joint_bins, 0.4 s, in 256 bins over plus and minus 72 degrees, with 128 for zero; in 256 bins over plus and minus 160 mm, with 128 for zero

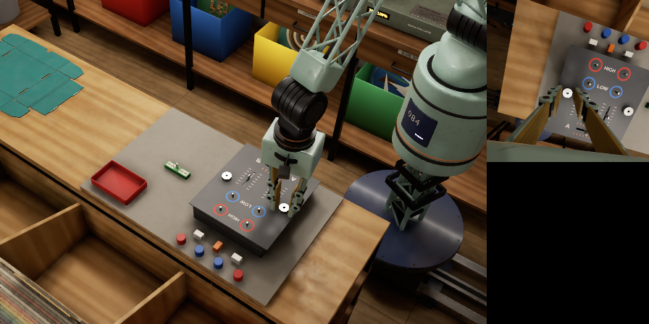R joints -11 38 110 0 32 156, 737 137 99, -1 0 -100, 58 -82 0, 33. Torso joints 166. Base. Camera 1253 761 1154, -35 -56 -75, -87 49 4

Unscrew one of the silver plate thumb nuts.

128 128 128 128 128 96 0 128 128 128 128
